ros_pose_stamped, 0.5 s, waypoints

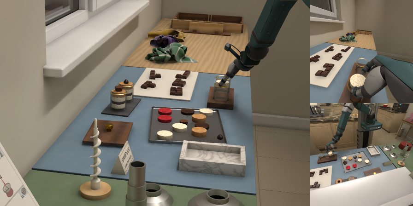R 268 -658 876, 52 -21 -83, -38 -93 0, 26, tips 15 17 124, 15 73 126, 6 44 67. Camera 643 1232 1439, -6 -94 -33, -100 5 4
pose: {position: {x: 0.2676, y: -0.6579, z: 0.8764}, orientation: {x: 0.938, y: -0.184, z: 0.289, w: 0.056}}
gripper: {position: 0.0260}
thumb: {thumb_x: 0.0154, thumb_y: 0.0173, thumb_z: 0.1243}
index: {index_x: 0.0155, index_y: 0.0730, index_z: 0.1256}
middle: {middle_x: 0.0062, middle_y: 0.0436, middle_z: 0.0669}

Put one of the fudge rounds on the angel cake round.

pose: {position: {x: 0.2675, y: -0.6577, z: 0.8766}, orientation: {x: 0.938, y: -0.182, z: 0.290, w: 0.056}}
gripper: {position: 0.0405}
thumb: {thumb_x: 0.0153, thumb_y: 0.0089, thumb_z: 0.1243}
index: {index_x: 0.0155, index_y: 0.0853, index_z: 0.1256}
middle: {middle_x: 0.0062, middle_y: 0.0436, middle_z: 0.0727}
